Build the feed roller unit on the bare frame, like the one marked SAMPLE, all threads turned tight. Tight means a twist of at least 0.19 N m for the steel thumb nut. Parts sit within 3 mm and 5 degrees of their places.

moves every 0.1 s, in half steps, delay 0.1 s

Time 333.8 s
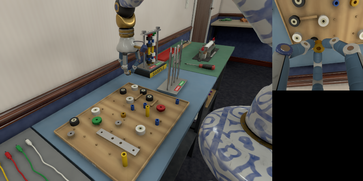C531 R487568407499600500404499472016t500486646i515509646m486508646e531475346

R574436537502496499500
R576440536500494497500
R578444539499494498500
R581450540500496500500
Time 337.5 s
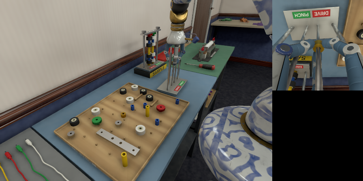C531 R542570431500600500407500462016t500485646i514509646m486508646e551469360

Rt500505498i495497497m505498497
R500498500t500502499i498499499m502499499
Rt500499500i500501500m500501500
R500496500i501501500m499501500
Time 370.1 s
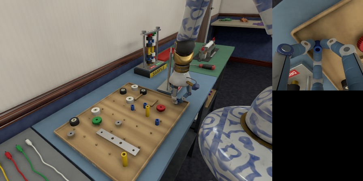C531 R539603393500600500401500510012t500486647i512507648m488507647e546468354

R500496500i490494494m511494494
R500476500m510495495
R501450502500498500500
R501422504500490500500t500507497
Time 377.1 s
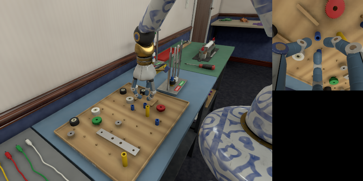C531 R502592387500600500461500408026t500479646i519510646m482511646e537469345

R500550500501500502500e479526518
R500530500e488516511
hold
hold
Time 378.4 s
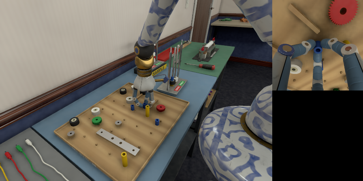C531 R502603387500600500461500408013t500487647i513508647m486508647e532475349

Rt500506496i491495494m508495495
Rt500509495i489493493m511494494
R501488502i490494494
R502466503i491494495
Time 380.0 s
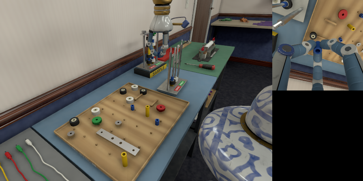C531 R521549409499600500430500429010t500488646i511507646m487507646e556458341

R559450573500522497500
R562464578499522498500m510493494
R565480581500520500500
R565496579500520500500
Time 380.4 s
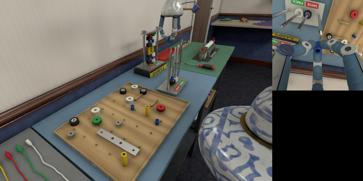C531 R532540423500600500420500440010t500488646i511507646m487507646e557460347

R555508569500516500500
R543516552
R527514530
R511506512
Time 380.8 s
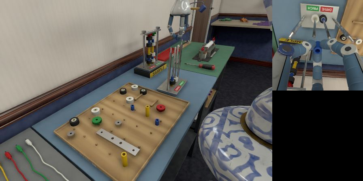C531 R546541438500600499414499449010t500488646i511507646m487507646e557465358

hold
hold
R500518500e490502497
R502534499
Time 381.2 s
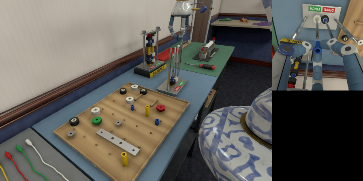C531 R546542439500600500414500449010t500488646i511507646m487507646e557466359

R500534497
R502526499
R500532500
R498548501i492494495
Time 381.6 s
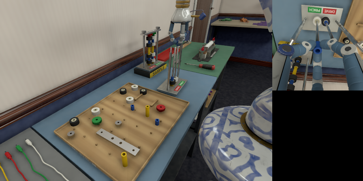C531 R547549439500600500414500449010t500488646i511507646m487507646e556467360

R499570498
R499584498
R500576500
R500556500
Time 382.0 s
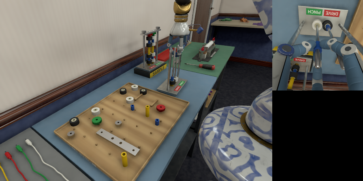C531 R547563439500600500414500449010t500488646i512506646m487507646e554470363

R499528498
hold
hold
Rt500506497i494496497m508496496
R500496500t500502499i498499499m503499499
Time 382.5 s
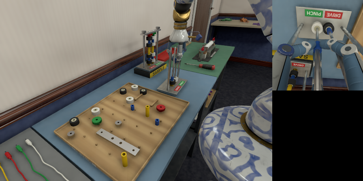C531 R547570439500600500414500449010t500488646i512506646m487506646e553472366

Rt500499500i501500500m499500500
R500492500t500499500i501501500m499501500
R500474500t500498500i501501500m498501500
R500452500t500498500i502501500m498501500
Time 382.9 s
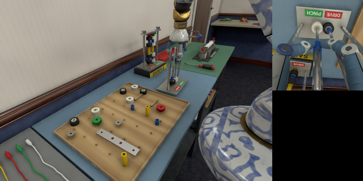C531 R546569439500600500414500449014t500486647i513507646m486507646e553471365

R500426500t500494500i505503500m495503500e506482478
R497410500500500500500t500488500i510506500m490506500e508480474
R481412494500498500500t500486500i512507500m488507500e507484475
R460428490500494500500m492505501
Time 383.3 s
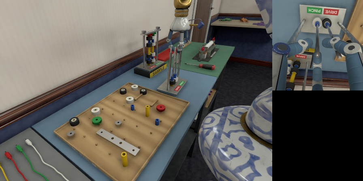C531 R546557439500600500414500449022t500481647i516509646m483509646e554468361

R433464483500482500500t500495500
R411500476500472500500
R404524474499468498500m499501500
R405536473500466500500
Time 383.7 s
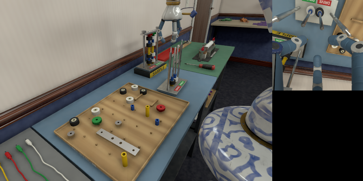C531 R533546435500600501421500439045t500469647i527515646m473515647e552467357

R408546473498466501500
R412550475498468501500
R413554477501468502500
R416558477501466502500
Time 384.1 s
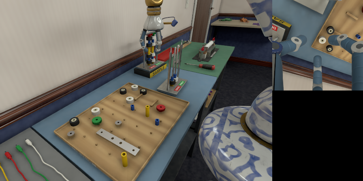C531 R512555430501600500439500421046t500469647i527515646m473516647e544471358

R418562476501466502500
R422566478501468502500e455540506
R423566480501468502500e453546507
R426570480498468501500e457550512
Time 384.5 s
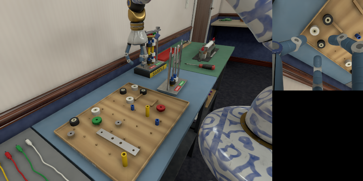C531 R494569426500600500460501408046t500469647i527515646m473516647e535479360

R431572481498468501500
R438570483501472502500
R452560488501482502500
R470544492
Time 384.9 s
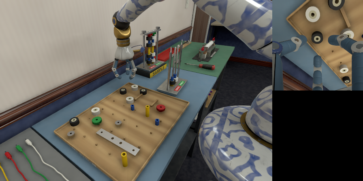C531 R481583422501600500481500402046t500469647i527515646m473516647e526491363

R488524497
R496506498
hold
hold
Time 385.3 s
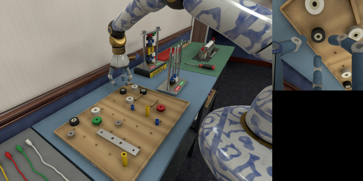C531 R475591421500600500486500401046t500469647i527515646m473516647e523496364

hold
hold
hold
R501500502
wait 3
R502524499
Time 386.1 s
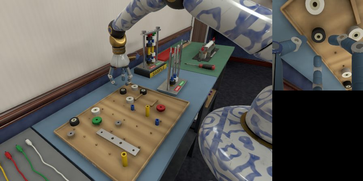C531 R475591421500600500486500401046t500469647i527515646m473516647e524496364

R502548499
R502556499
R500550500
R500530500
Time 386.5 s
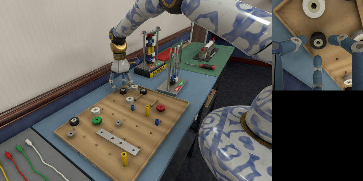C531 R475599421500600500486500401046t500469647i527515646m473516647e522499365

R500510500
hold
hold
Rt500503500i498499501m503499500
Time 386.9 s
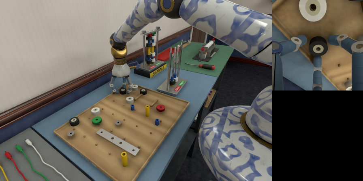C531 R475603421500600500486500401046t500469647i527515646m473516647e522501366

Rt500505500i497498501m505498500
Rt500505500i496498500m505497500
Rt500505500i495497500m504497500
Rt500505500i495497500m504497500
Rt500505500i495497500m505497500
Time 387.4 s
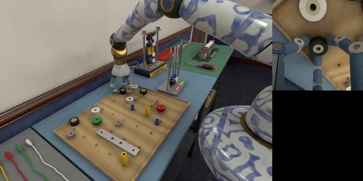C531 R475603421500600500486500401037t500474647i524514647m477513647e522501366

Rt500501499i498499499m502499499
Rt500504498i494497497m506497497
Rt500507497i490495495m509495495
Rt500509497i488493495m511494495
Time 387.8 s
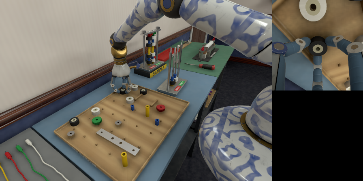C531 R475603421500600500486500401032t500476646i521512647m479512647e522501366

R500496500i489494495
R503478500
R508456501500502500500
R525434504500512500500m510494496
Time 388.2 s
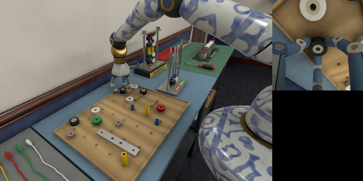C531 R475601421500600500486500401030t500477646i521511646m480512646e522500366

R540422508500524500500e525444479
R549416509500530500500
R552416509500534500500
R557418510499536498500
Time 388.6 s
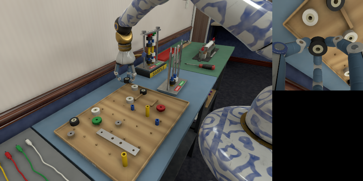C531 R481588422500600500474500403030t500477646i521511646m480512646e527489362

R560422511499536498500
R563424511499534498500
R565426511499534498500
R568428512499536498500
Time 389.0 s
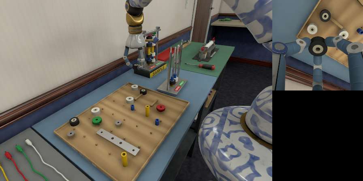C531 R496568424499600501447500415030t500477646i521511646m480512646e536477358

R569432513499536498500
R573436516499534498500
R578442515500534500500
R582448514500534500500e529476486
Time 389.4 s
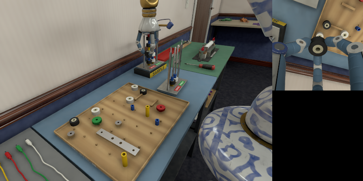C531 R511553426499600500426500432030t500477646i521511646m480512646e544469355

R583452516499534498500e526480488
R585464517499534498500
R586476516499532498500
R571490512499518498500
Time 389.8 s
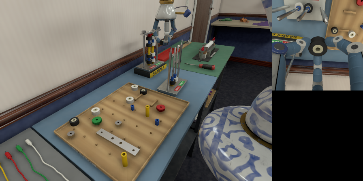C531 R527544429499600500413500451030t500477646i521511646m480512646e552464352

R552500509
R526502505
R508500501502500499500
hold
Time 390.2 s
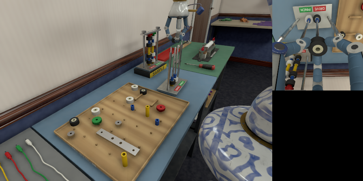C531 R541542431500600500408499461030t500477646i521511646m480512646e556463353

hold
R500518500
R500532500
R500532500
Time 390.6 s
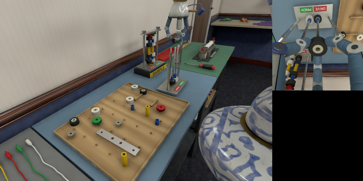C531 R541542431500600501408500461030t500477646i521511646m480512646e555463352

R500526500
R500534500i489495496m510493496
R500548500
R500570500
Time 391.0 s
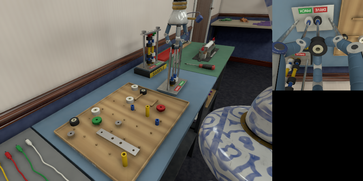C531 R541549431500600501408500461030t500477646i521511646m480512646e554464354

R502584499
R500574500
R500552500
R500526497
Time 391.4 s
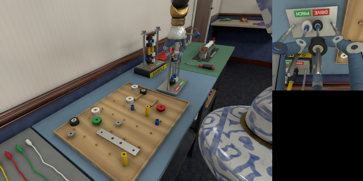C531 R541567431500600500408500461030t500477646i520512646m479511646e551468359

R500506500
R500500500
hold
Rt500506498i492495497m508495497
R500498500t500502499i497498499m503498499
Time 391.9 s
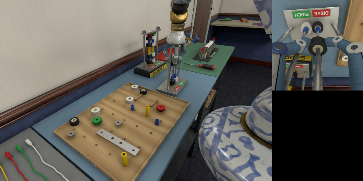C531 R541570431500600501408500461030t500477646i520512646m479511646e551469360

R500496500t500499500i501500500m499500500
R500496500t500499500i501501500m499501500
R500492500t500498500i501501500m498501500
R500476500t500498500i502501500m498501500e498496491
R500454500t500495500i504503500m496503500
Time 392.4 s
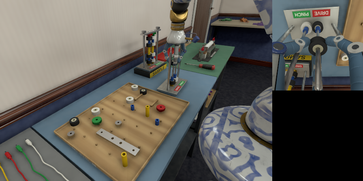C531 R541570431500600501408500461034t500476647i522513647m478512647e551468359

R500428500t500494500i505503500m496503500
R499410498
R492404496
R480412490497496500500
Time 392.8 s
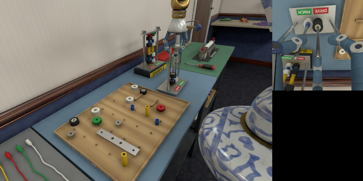C531 R541555431500600501408500461045t500469647i527516647m474515647e553465355

R453444473497486500500
R428484459500476500500
R417518452500472500500
R421538454500472500500
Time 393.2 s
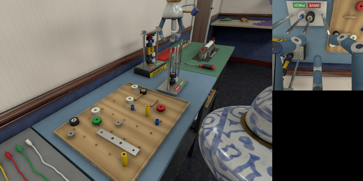C531 R532543426500600500412500453047t500469647i527516647m473516647e554462349

R425550456500474500500e468510486
R428558456498474501500
R429564458498472501500
R434566461500472500500
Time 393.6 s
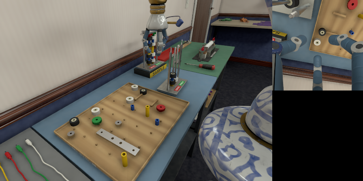C531 R515553416500600500424500436047t500469647i527516647m473516647e548464347

R436568463501472502500
R438570463501472502500
R440572465500474500500
R440574465498474501500
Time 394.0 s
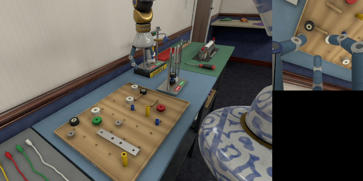C531 R500568408500600500439501421047t500469647i527516647m473516647e540468347

R444576467500474503500
R451572471501476502500
R463560477500484500500e464532502
R475544483
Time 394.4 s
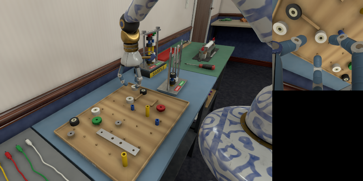C531 R488584402500600500455500411047t500469647i527516647m473516647e531476350

R488524494
hold
hold
R502498499
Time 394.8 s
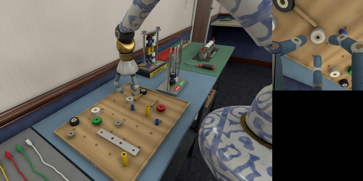C531 R484591400501600500458500409047t500469647i527516647m473516647e527480350

R500502500
R500524500
R498546501
R498554501
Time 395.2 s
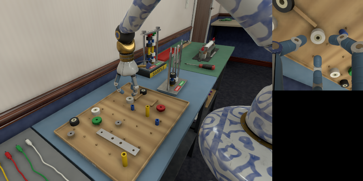C531 R485593400500600500458500409047t500469647i527516647m473516647e527481350

R500550500
R502530499
R500510500501500502500
R500500500
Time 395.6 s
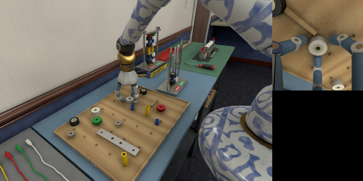C531 R484603400501600500457500409047t500469647i527516647m473516647e524486353

hold
Rt500503500i497498500m503498500
Rt500505500i495497500m505497500
Rt500505500m505497500
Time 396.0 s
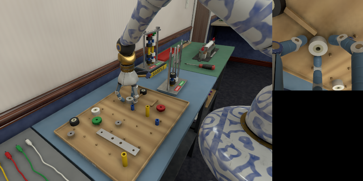C531 R484603400500600500457500409044t500470647i526515647m474515647e524486353

Rt500505500i495497500m505497500
Rt500505500i495497500m505497500
Rt500505500i495497500m505497500
Rt500502499i497498498m504498498
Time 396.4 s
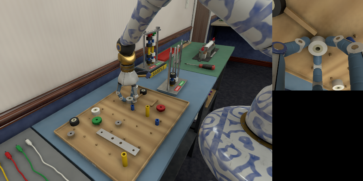C531 R484603400500600500457500409033t500475647i522513647m479512647e524486353

Rt500505498i492496496m508496496
Rt500508496i488493494m512493494
Rt500509496
R500496500
